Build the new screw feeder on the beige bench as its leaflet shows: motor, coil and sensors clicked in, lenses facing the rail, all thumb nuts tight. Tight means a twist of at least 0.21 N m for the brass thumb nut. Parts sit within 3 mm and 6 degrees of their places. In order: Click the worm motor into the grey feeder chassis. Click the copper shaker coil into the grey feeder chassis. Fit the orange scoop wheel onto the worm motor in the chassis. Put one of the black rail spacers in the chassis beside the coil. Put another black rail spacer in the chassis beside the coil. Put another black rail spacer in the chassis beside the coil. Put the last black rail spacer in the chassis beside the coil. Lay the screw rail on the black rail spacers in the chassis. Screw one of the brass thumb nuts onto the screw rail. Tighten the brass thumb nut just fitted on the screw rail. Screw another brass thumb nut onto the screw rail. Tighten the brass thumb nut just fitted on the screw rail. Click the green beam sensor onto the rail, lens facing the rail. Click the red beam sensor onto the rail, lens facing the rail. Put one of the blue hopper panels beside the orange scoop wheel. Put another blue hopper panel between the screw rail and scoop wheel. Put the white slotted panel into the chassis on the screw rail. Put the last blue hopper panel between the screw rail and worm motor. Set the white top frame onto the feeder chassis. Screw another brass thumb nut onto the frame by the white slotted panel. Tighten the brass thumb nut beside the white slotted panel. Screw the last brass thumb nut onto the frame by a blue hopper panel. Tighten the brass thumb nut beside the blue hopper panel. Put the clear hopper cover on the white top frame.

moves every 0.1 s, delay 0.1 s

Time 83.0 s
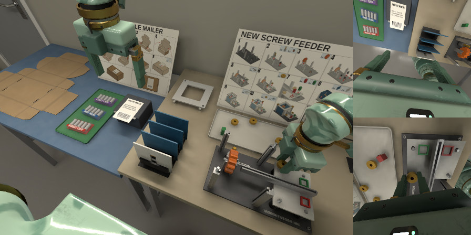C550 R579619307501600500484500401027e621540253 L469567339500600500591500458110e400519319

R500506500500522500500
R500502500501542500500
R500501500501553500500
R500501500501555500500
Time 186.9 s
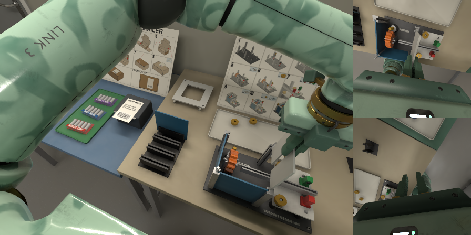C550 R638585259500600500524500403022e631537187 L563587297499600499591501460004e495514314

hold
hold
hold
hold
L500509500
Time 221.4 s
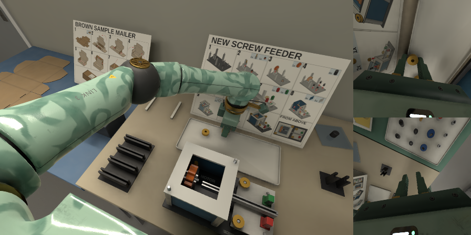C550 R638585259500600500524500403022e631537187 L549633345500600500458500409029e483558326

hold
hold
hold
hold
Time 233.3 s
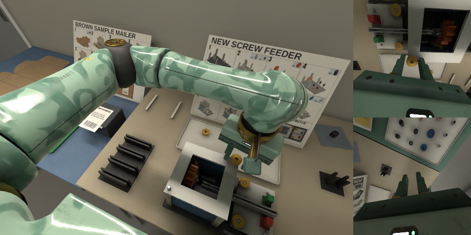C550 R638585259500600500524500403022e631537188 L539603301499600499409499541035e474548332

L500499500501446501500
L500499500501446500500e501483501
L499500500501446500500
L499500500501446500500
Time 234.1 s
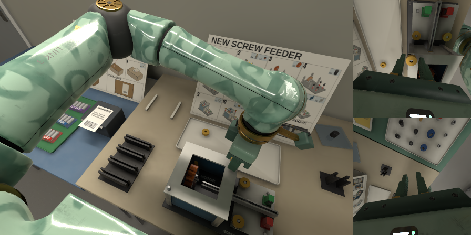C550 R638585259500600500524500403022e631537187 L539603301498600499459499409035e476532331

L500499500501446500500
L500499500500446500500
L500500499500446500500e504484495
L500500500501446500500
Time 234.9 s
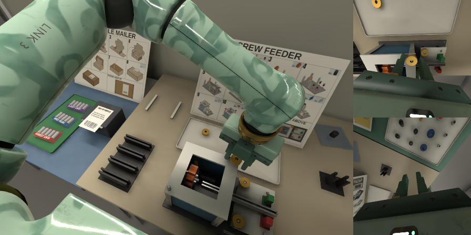C550 R638585259500600500524500403022e631537188 L539604301498600499580501440035e480518327

L499500500500500500481
hold
hold
hold
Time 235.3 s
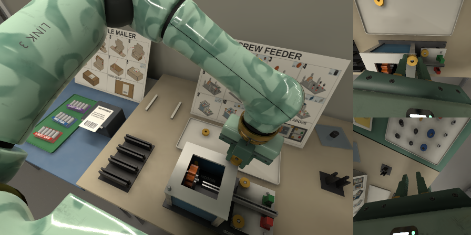C550 R638585259500600500524500403022e631537188 L539604301498600499580501440025e480518327

hold
L500500499500514500500
L500500499499535500500
L500500499499550500500
L500500499499554500500
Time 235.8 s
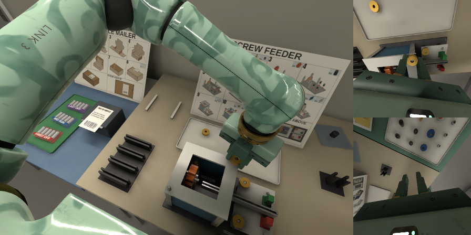C550 R638585259500600500524500403022e631537187 L539604301498600499565501424025e479521328

L500500499498554500500
L500500499498555500500
L500500498498555500500
L500500498498554500500
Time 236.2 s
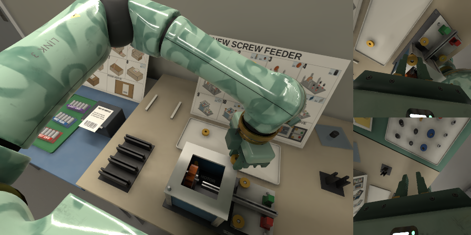C550 R638585259500600500524500403022e631537187 L539604301498600500483499401025e477531331

L500500498498554500500
L499500498498555500500
L499501497498555500500
L499501497497554501500e498524501
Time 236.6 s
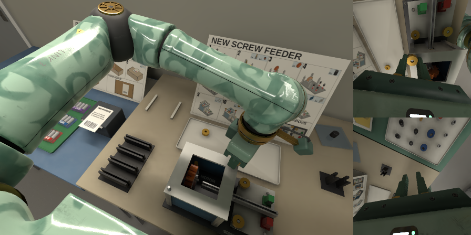C550 R638585259500600500524500403022e631537187 L539604301499600501418499442025e475538332

L499501497497554501500
L499501497497555501500
L498501497498555500500
L498501497498555500500
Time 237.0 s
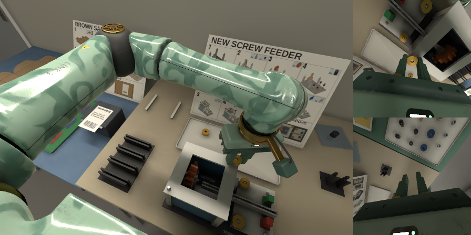C550 R638585259500600500524500403022e631537187 L540603301499600500401499516025e474547332

L498501497498555501500
L498501497498554501500e501523496
L497501497498554501500
L497501497498555501500
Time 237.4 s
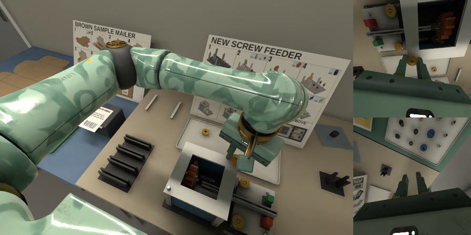C550 R638585259500600500524500403022e631537187 L540603301499600500434499575025e474553331

L497501497498555500500
L497501497497555500500
L497501497497555501500e501522493
L497502497497555501500
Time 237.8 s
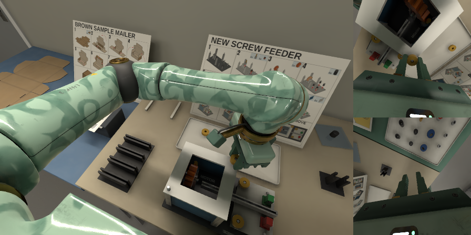C550 R638585259500600500524500403022e631537187 L540603301499600500516500599025e474563328

L497502497497555501500
L497502497497554501500
L497502497498541501500
L497502497498520501500
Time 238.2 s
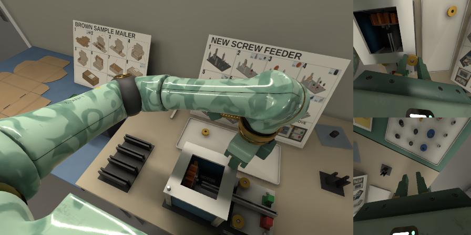C550 R638585259500600500524500403022e631537187 L540603301499600500579501561025e475569326

L497502497498506501500
hold
L499499499500500500500
hold
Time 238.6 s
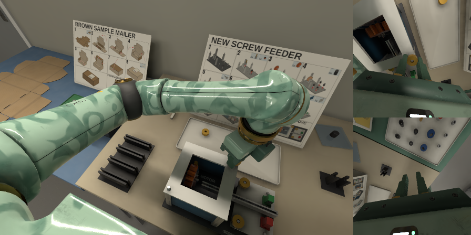C550 R638585259500600500524500403022e631537187 L540603301499600500585501553025e475569325

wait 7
L499499500500500500510
hold
hold
L500500499
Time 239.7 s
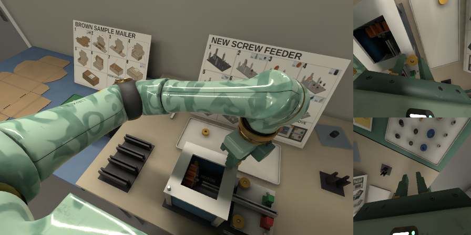C550 R638585259500600500524500403022e631537187 L540603302499600500585501553035e475569325

L500501499499493501500
L498501498499474501500
L497501498500456500500
L498500499501447500500e497484507
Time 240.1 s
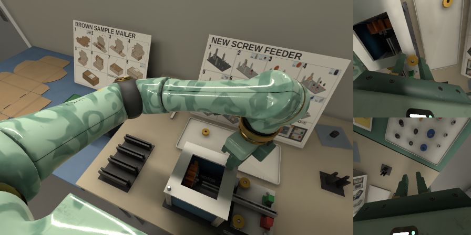C550 R638585259500600500524500403022e631537187 L539603301498600499570502571035e475566327

L499500500501446500500
L500499500501446500500
L500499500501445500500
L500499500501445501500e500482505
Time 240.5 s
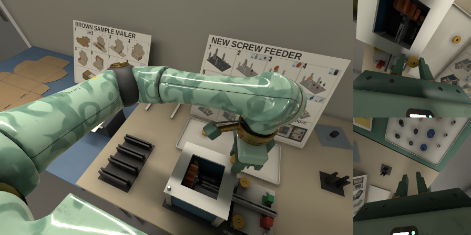C550 R638585259500600500524500403022e631537187 L539604301499600499499501600035e474558330

L500499500501446501500
L500499500501446500500
L500499500502446500500
L499499500501446500500
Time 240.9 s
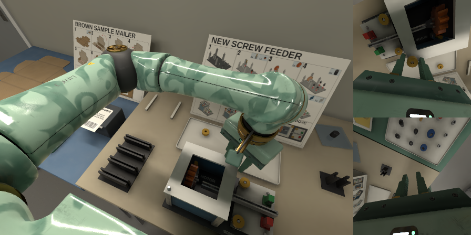C550 R638585259500600500524500403022e631537187 L539604301499600499428500570035e474550331

L500499500501446500500e500482502
L500500500501446500500
L500500500501446501500
L500499500501446500500
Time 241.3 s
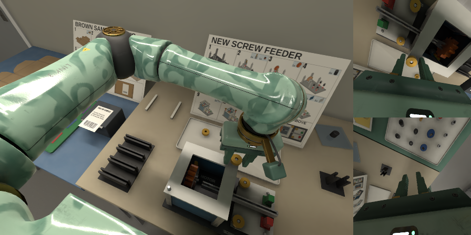C550 R638585259500600500524500403022e631537187 L539604301499600499400499509035e475544332

L500499500501446500500
L499499500501446500500e502484499
L500499500501446500500
L500499499500446500500
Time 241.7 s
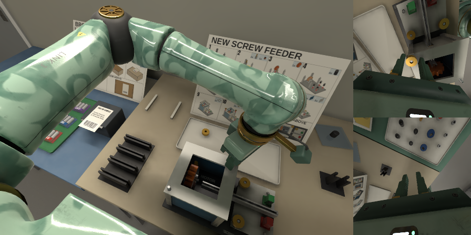C550 R638585259500600500524500403022e631537187 L539604301498600499430498429035e476535331

L500499499500446500500
L500499500501446500500
L500499500501446500500
L500499500501445500500
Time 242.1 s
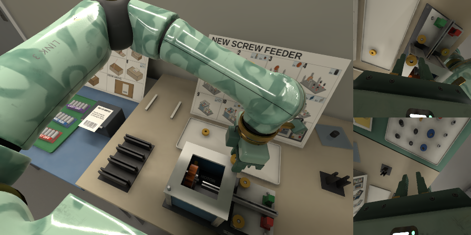C550 R638585259500600500524500403022e631537187 L539604301498600499501499400035e478526329

L500499500501446500500
L500499500501446500500
L500499499500446500500
L500499499500446500500
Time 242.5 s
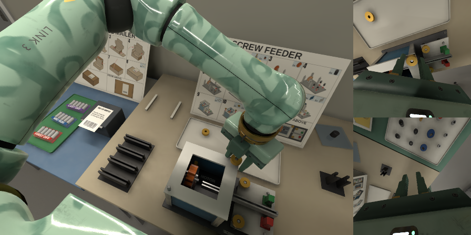C550 R638585259500600500524500403022e631537187 L539604301498600499571501430035e480517326

L500499500501452500500
L500499500501472500500
hold
hold
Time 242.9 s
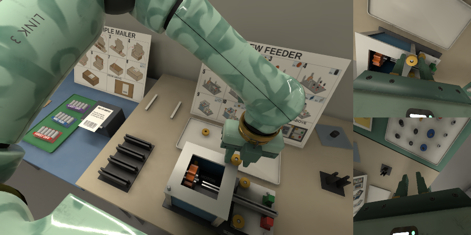C550 R638585259500600500524500403022e631537188 L539604301498600499597502477035e482512323

L499500500500500500481
hold
hold
hold
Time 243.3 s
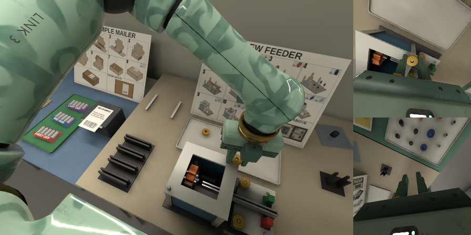C550 R638584259500600500524500403022e631537187 L539604301498600499597502478025e482512323

L500500499500507500500
L500500499499527500500
L500500499499545500500
L500500499499553500500
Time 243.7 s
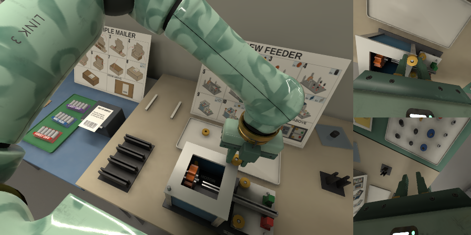C550 R638585259500600500524500403022e631537187 L539604301498600499589501455025e480516325

L500500499499555500500
L500500499498555500500
L500500499498555500500
L500500499498555500500
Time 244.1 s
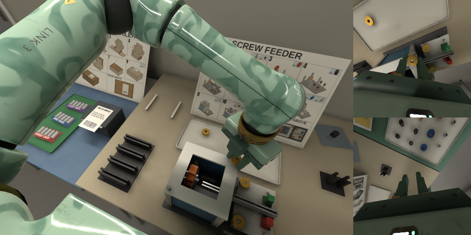C550 R638585259500600500524500403022e631537187 L539604301498600500531500405025e478525329

L500500498498555500500
L500500498498555500500
L500500498498555500500
L499501498498555500500
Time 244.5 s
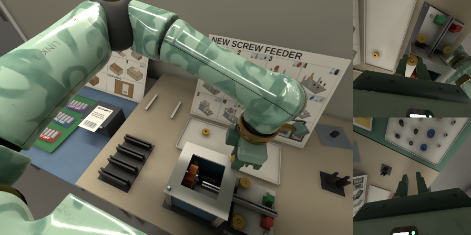C550 R638585259500600500524500403022e631537187 L539604301498600500464499407025e477531330

L499501498498555500500
L499501497497555501500
L499501497497555501500
L499501497498556501500e498524500
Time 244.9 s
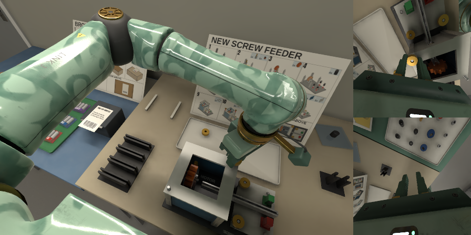C550 R638585259500600500524500403022e631537187 L539603301499600500405499469025e475541332

L498501497498556501500
L498501497498555501500
L498501497498555501500
L498501497498555501500
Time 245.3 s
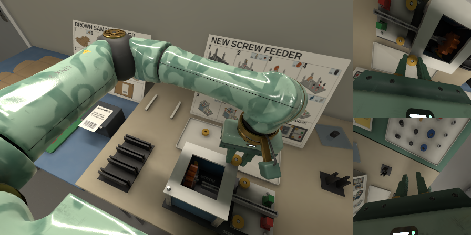C550 R638585259500600500524500403022e631537187 L540603301499600500411499546025e474549331

L497501497498555501500
L497501497498555501500e499523496
L497501497497556501500
L497501497497556501500
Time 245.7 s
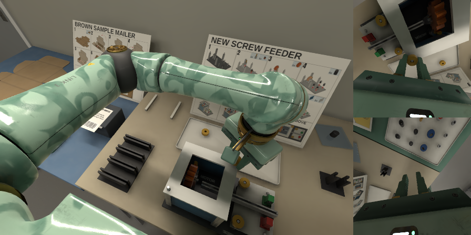C550 R638585259500600500524500403022e631537187 L539603301499600500469499595025e474557330

L497502497497555500500
L497502497497555500500
L497502497497555501500e500522492
L497502497497555501500
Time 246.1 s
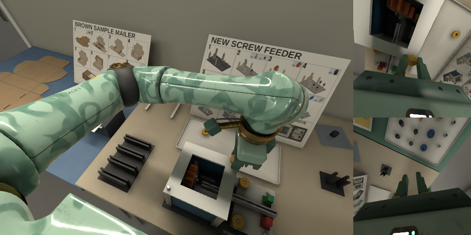C550 R638585259500600500524500403022e631537187 L540603301499600500546500589025e475565327

L497502497497549501500
L497502497498529501500
L497502497498511501500
hold
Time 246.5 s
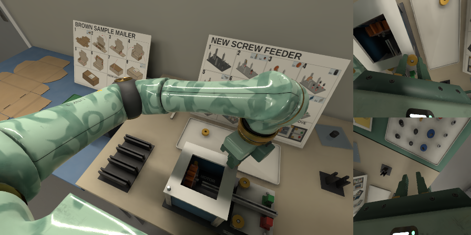C550 R638585259500600500524500403022e631537187 L540603301499600500585501552025e475569325

hold
L499499499500500500500
hold
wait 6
L499499499500500500510
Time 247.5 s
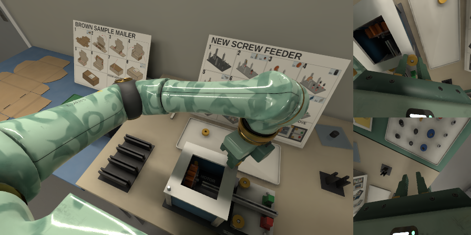C550 R638585259500600500524500403022e631537187 L540603301499600500586501551025e475569325

hold
L500500500500499500500
L499501499499482501500
L498501498499461501500
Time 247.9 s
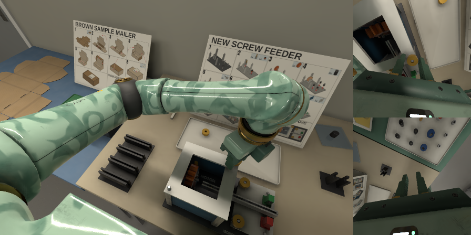C550 R638585259500600500524500403022e631537187 L540604301499600499581501559035e475568326

L498501499501449501500
L498500500501446500500e497484507
L499499500501446500500
L500499500501446500500
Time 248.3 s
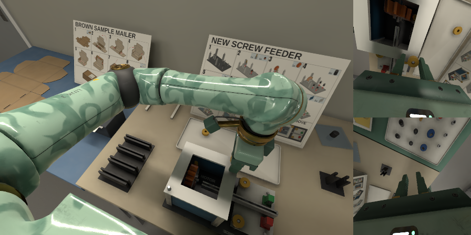C550 R638585259500600500524500403022e631537187 L539604301498600499518502598035e474561329

L500499500502446500500
L500499500501446500500e500483504
L500499500501446500500
L500499500501446500500
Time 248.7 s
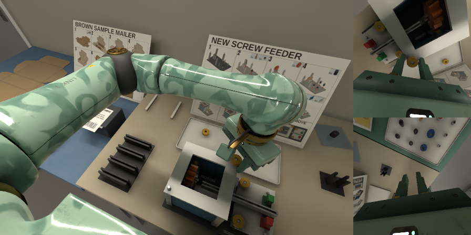C550 R638585259500600500524500403022e631537187 L539604301499600499444500583035e474553331

L500499500501445500500
L499499500501446500500
L499499500501446501500e501484501
L500499500501446501500
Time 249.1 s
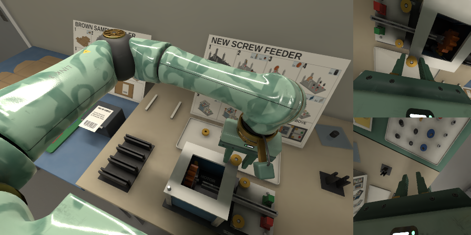C550 R638585259500600500524500403022e631537187 L539604301498600499402499518035e475545332

L500499500501446500500
L500499500501446500500
L500499500501446500500
L500499499501446500500
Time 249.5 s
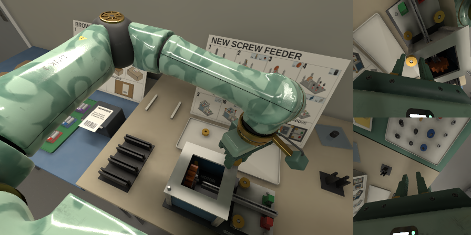C550 R638585259500600500524500403022e631537187 L539604301498600499418498443035e476537332

L500499499501446500500
L500499500501446500500
L500499500501446500500
L500499500500446500500
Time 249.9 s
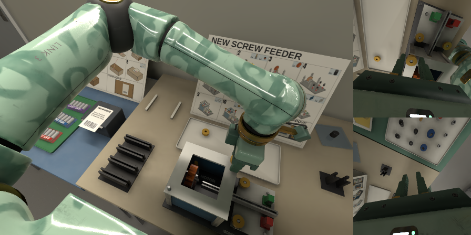C550 R638585259500600500524500403022e631537187 L539604301498600499482499402035e477528330

L500499499500446500500
L500499500501446500500
L500499500501446500500
L500499499501446500500
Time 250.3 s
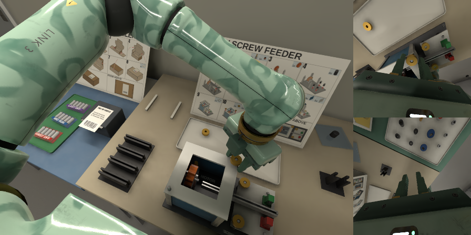C550 R638585259500600500524500403022e631537187 L539604301498600499557500418035e479520327

L500499500501446500500
L500499500500448500500
L500499500500464499500
L499499499500484500500
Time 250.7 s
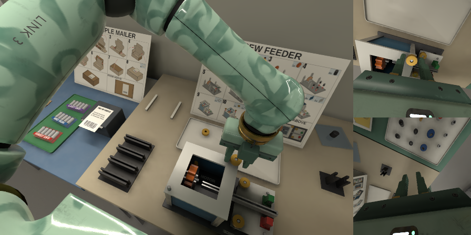C550 R638585259500600500524500403022e631537188 L539604301498600499596501473035e482513323

hold
L500500500500500500481
L500500500
hold
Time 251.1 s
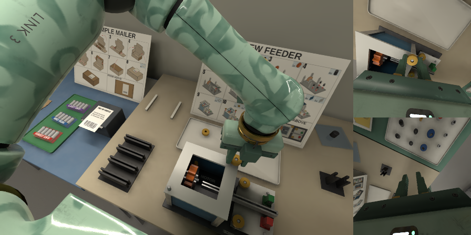C550 R638585259500600500524500403022e631537187 L539604301498600499597502476025e482512323

hold
L500500500500502500500
L500500500500519500500
L500500500500540500500
L500500500499553500500
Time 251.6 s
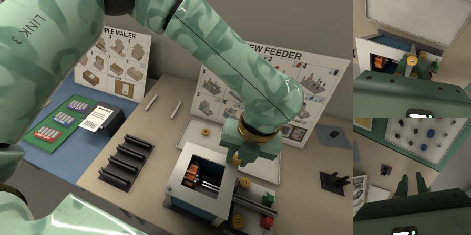C550 R638585259500600500524500403022e631537188 L539604301498600499591501459025e481513324

L500500499499556500500
L500500499499556500500
L500500499498556500500
L500500499498557500500
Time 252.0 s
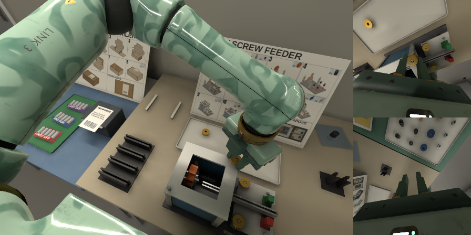C550 R638585259500600500524500403022e631537187 L539604301498600500525500403025e478524329

L500500499498557500500
L500500498498557500500
L500500498498557500500
L500501498498557500500
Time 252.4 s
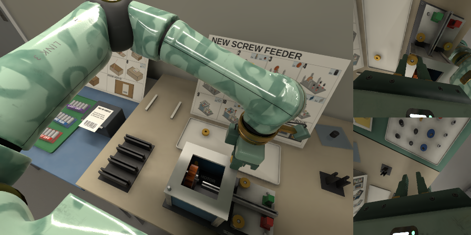C550 R638585259500600500524500403022e631537187 L539604301498600500446499416025e476532331

L500501497497556500500e496525503
L499501497497556501500
L499501497498557501500
L499501497498557501500
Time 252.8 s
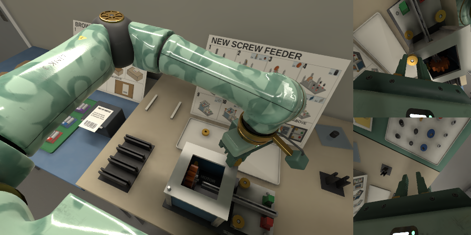C550 R638585259500600500524500403022e631537187 L539604301499600500405499470025e475539332

L498501496498557501500
L498501496498557501500e499524499
L498501496497557501500
L497501496497551501500
